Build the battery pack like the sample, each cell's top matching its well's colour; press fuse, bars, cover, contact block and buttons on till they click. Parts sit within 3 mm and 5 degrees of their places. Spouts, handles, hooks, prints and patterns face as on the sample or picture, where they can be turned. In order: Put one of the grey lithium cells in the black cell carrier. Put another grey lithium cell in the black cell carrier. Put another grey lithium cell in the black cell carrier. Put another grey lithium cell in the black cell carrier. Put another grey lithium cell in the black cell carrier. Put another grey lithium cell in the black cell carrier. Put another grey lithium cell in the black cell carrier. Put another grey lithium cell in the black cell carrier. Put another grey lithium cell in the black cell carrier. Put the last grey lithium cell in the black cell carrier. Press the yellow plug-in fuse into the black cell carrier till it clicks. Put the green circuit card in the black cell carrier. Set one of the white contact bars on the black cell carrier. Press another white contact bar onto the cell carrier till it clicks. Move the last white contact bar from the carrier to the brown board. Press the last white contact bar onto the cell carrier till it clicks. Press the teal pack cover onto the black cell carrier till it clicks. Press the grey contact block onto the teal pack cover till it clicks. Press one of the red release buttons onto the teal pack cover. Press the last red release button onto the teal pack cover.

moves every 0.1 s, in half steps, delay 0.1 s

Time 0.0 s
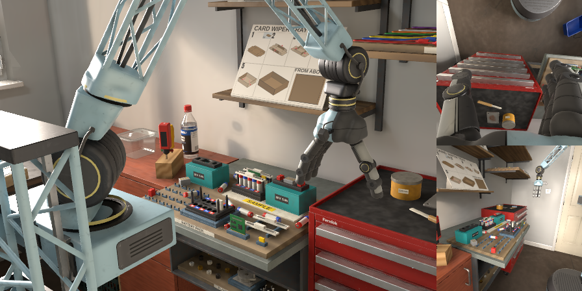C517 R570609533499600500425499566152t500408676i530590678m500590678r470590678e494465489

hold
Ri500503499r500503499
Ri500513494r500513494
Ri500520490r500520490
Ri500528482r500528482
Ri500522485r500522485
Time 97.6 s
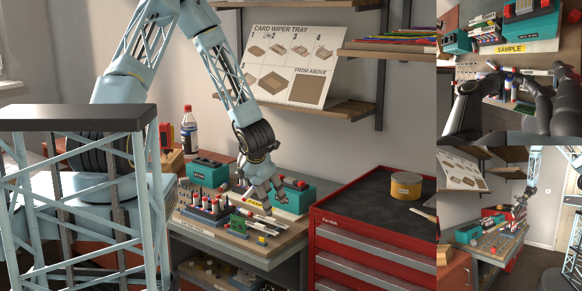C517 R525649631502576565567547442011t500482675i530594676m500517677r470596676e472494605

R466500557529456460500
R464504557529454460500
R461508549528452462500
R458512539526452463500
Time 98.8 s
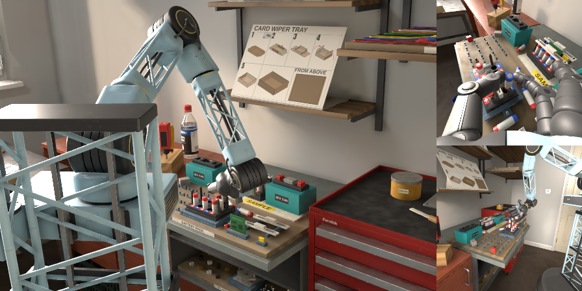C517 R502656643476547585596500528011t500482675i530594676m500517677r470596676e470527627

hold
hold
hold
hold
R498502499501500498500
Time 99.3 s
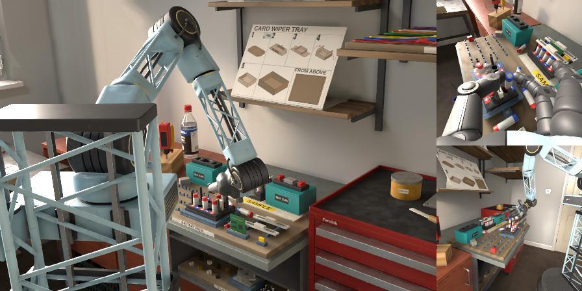C517 R502656643474547584596501529011t500482675i530594676m500517677r470596676e471527627

R495504496
R494506493501500498500
R496506494501500498500
R498506495
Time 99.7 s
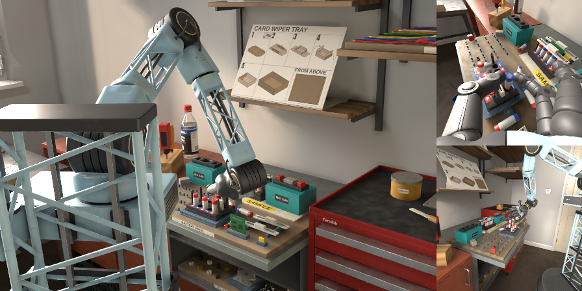C517 R502657642475547584596499529011t500482675i530594676m500517677r470596676e471528627

R499508497
R498508499
R500510500
R500510500
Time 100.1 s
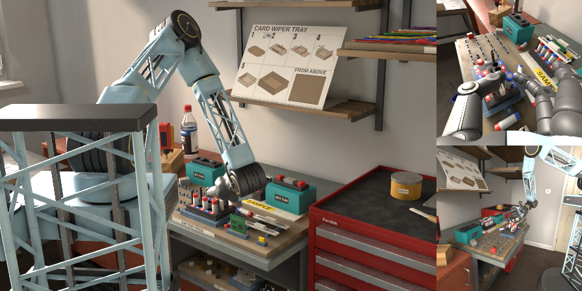C517 R501659642475547584596499529011t500482675i530594676m500517677r470596676e471530628

R500510500
R500508500
R500508500
R500506500
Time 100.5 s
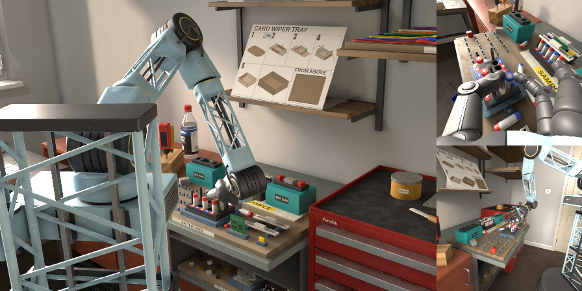C517 R501661642475547585596499529011t500482675i530594676m500517677r470596676e472532628

hold
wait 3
Rt500511496m500481492r500499500
Rt500503499m500494498r500499500
Rt500499500m500501500r500501500
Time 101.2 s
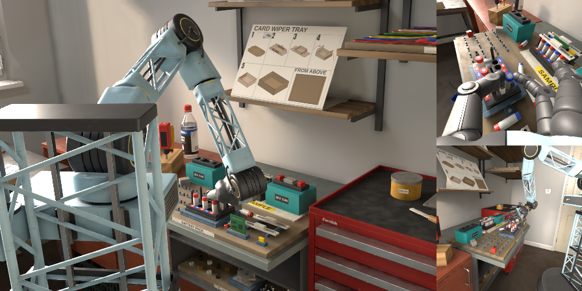C517 R501661642475547584596499529012t500482675i530594676m500517677r470595676e473532629

Rr500501500
Rt500499500
Rt500499500m500500499
Rt500497500m500501500
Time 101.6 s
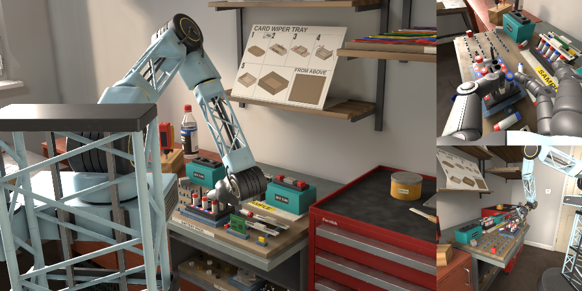C517 R501661642475547584596499529016t500480675i530594676m500519678r470596676e473532629

hold
Rt500497500m500501500
Rt500497500
R497494501t500497500e488496502
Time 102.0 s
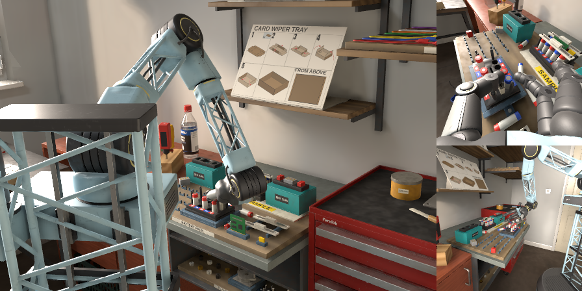C517 R502661642475547585596499529018t500479675i530594676m500520678r470596676e473532629

R498468506496502498500e473466493
R495444517493504501500t500497500i500506497m500502500r500505497e456430482
R489440539483508506500t500494500i500516491m500506500r500515491
R483452562473512508500t500491501i500517491m500509500r500517490
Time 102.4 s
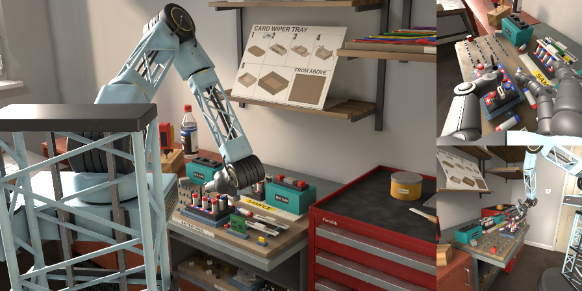C517 R501654644476551583596501527022t500476675i530597675m500522678r470598675e467525627

R478468586464516509500t500489501i500516490m500512500r500518488
R474480595459518511500t500488500i500514491m500512500r500515489e393422465
R477488594459518511500t500487500i500513490m500512500r500511491e409442469
R480492587462518508500t500487500m500512500r500507494e442456472
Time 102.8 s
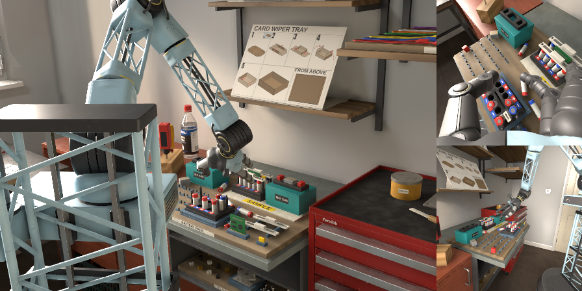C517 R496648662480569569598515513047t500464676i530618663m500534678r470619662e448506619

R483496579465516507500t500489500i500504496m500510500r500504497e483456467
R484496576467516506500i500504496m500507500e513460468
R490496567470514505500e512478481
R492496562472512504500e493500501
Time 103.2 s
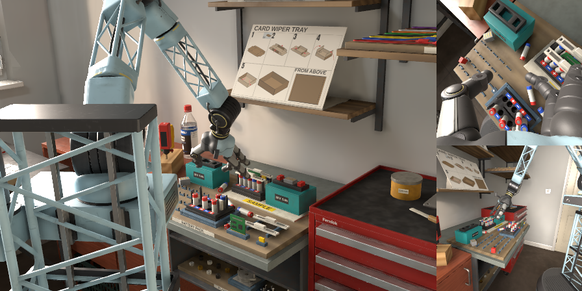C517 R492648678482583552597522497069t500453676i530621661m500545678r470625657e443497613

R491498559474512505500e476520516
R490498561474514505500e465532527
R493500560474514505500e460546534
R496500563472514504500
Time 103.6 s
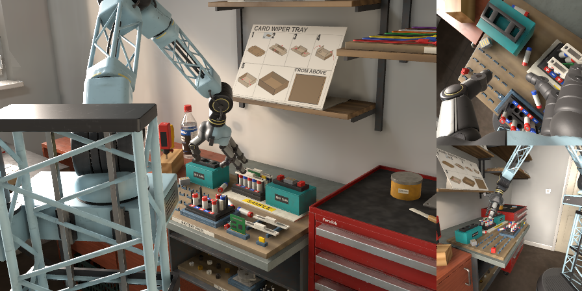C517 R490648691483592536596524483070t500452676i530621661m500546678r470625657e439500615

R498502564471516503500
R500500565471516503500
R504502564472516504500
R510506567476516501500
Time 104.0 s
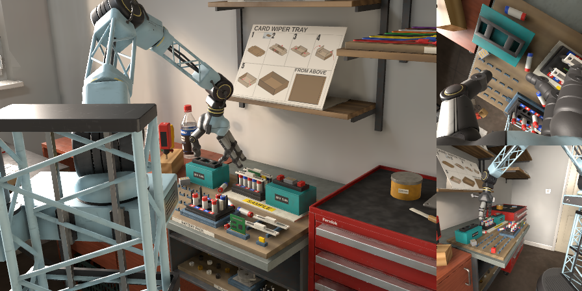C517 R490648704484597517592521468071t500452676i530621661m500546678r470625657e432514624

R513508568477514499500
R515508569478516500500e527596541
R524518579486520497500
R532528591496522490500
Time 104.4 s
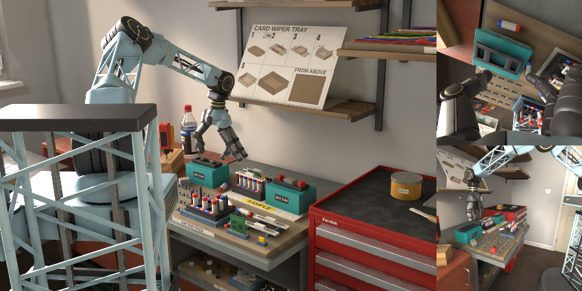C517 R493649719486599502588513454071t500452676i530621661m500546678r470625657e435533633

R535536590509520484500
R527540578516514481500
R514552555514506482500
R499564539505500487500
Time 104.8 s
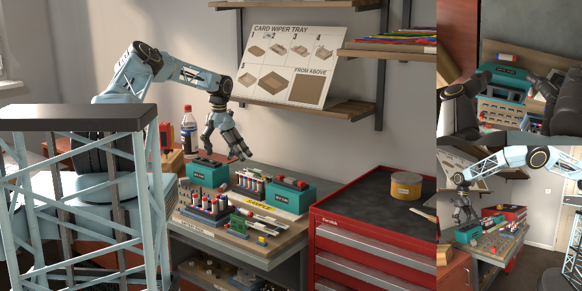C517 R499658736498600506582505444071t500452676i530621661m500546678r470625657e441551638

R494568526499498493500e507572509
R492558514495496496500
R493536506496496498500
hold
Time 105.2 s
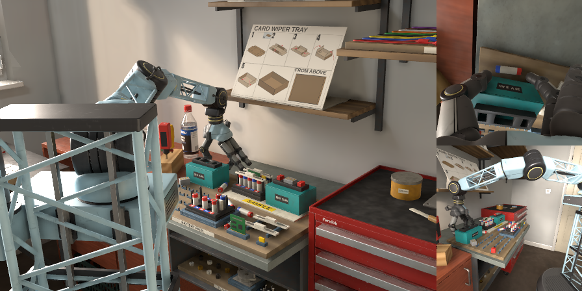C517 R497671741503600503584499445071t500452676i530621661m500546678r470625657e443566640

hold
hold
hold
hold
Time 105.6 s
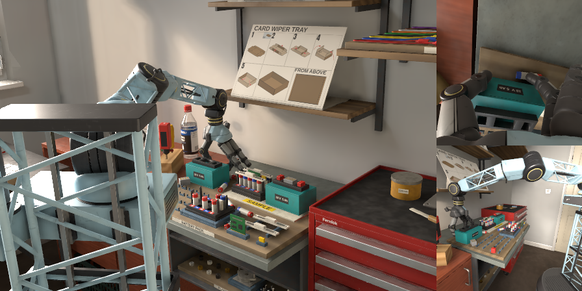C517 R497671741503600504584499446071t500452676i530621661m500546678r470625657e444568640

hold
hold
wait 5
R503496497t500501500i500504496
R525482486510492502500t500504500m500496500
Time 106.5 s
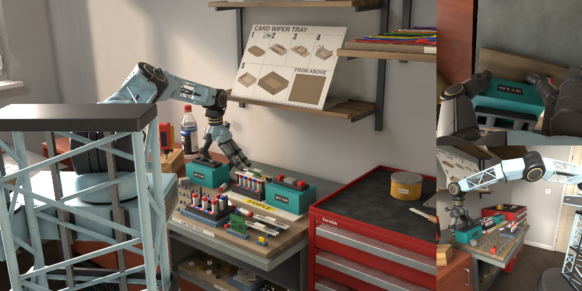C517 R497671741503600504584500446071t500452676i530621661m500546678r470625657e444568640

R547464474520484504500t500507500m500493500
R561450456523476507500t500510500m500490500
R566448445523470507500t500512500m500489500e528392479
R563456439520466508500t500512500m500488500e553398472
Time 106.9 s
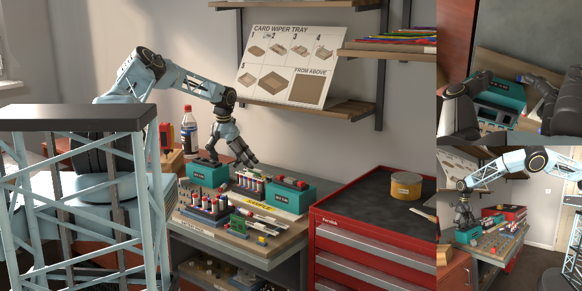C517 R506665736499599515589508456060t500457676i530620661m500540678r470625657e444553638

R556466432516456509500t500512500m500488500e582406464
R548478429511448505500t500501500m500498500e584424463
R534490436503440497500t500506499i500503497m500492498r500498501e560458475
R518502451497436490500t500501500i500505496m500499500r500500499e531486489
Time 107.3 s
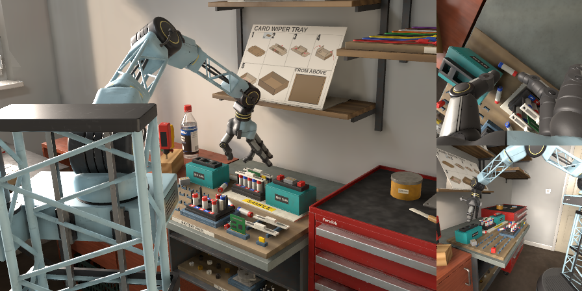C517 R517658724488596526597517482036t500468676i530620661m500528678r470625657e458532632

R502514473494434483500t500504500m500496500r500501499
R495524491493436480500t500504500
R486532507490436477500t500506499i500502498m500491498r500498502
R482538518488438476500t500501500i500502498m500500501r500500501
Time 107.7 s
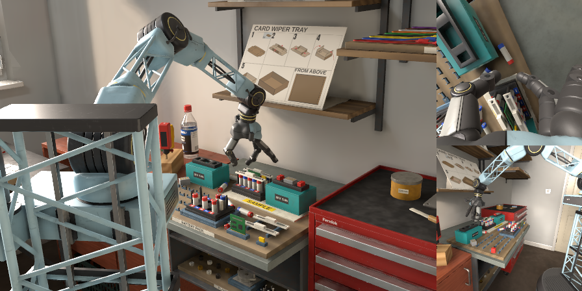C517 R520660715487598517594507534030t500471676i530622659m500525678r470625656e462532631

R477540530487442478500t500501500m500498500
R480538533489448480500t500500501i500504496m500503501e468562521
R483532532492460484500
R486522524494472489500
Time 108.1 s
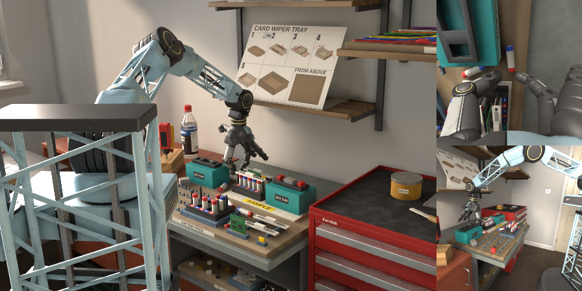C517 R516668720498600505571498571025t500474675i530622660m500523678r470624657e456543635

R493510512496486494500i500505496
hold
R500500500500500500500i500503497
hold
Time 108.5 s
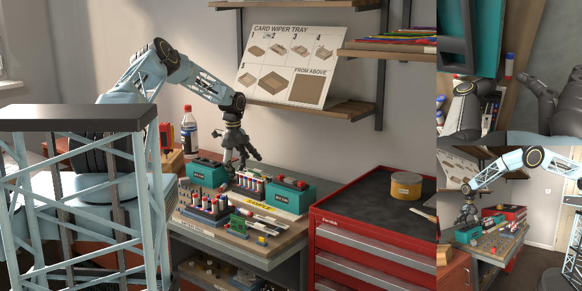C517 R514671723503600502560497580026t500474676i530624657m500524678r470624658e454549637

hold
R500510500
R500520500502502501500
R500526500
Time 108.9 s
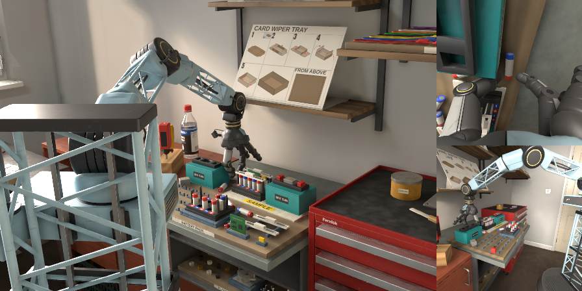C517 R514672723503600502560497580026t500474676i530625656m500524678r470624658e454550637

R500522500t500502500m500499500
R500516500t500505500m500496500
Rt500505500
Rt500505500m500496500
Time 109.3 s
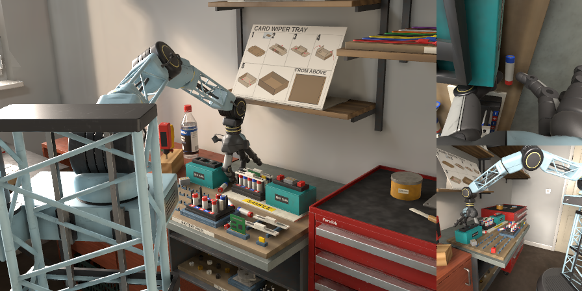C517 R514677724502600502561497579024t500475676i530625656m500523678r470624658e455552638

R500502500t500505500m500496500
Rt500506500m500496500
Rt500506500m500496500
Rt500506499m500495500
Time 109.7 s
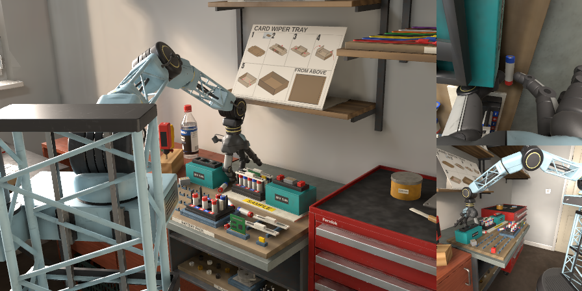C517 R514677723502600502561497579015t500480676i530625656m500518678r470624658e455552638

Rt500505498i500498502m500493498r500500499
Rt500509496i500493506m500486494r500496503
Rt500513494m500480490r500493506
R500500500i500492506r500492506
